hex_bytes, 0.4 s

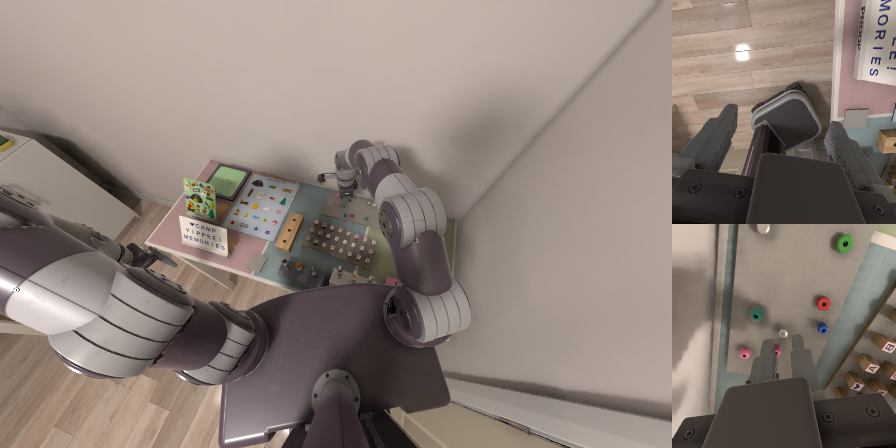R 35 791 563, 1 100 0, 15 0 -99, 18. L -487 620 182, -1 100 0, 56 0 83, 94. Base. Camera 855, 0 87 49, 100 0 0

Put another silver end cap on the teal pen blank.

8037FD852800800800CE2800800800800800800000800800800
